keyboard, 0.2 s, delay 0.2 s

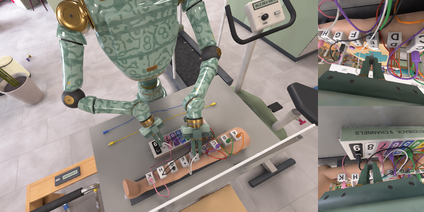R -48 729 250, 45 71 -55, 77 0 63, 11. L 107 657 177, 5 64 -77, 100 1 7, 11. Base. Camera 825, -7 84 54, 100 9 0

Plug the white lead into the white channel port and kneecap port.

R> f7 x11 L> f7 s1 x11
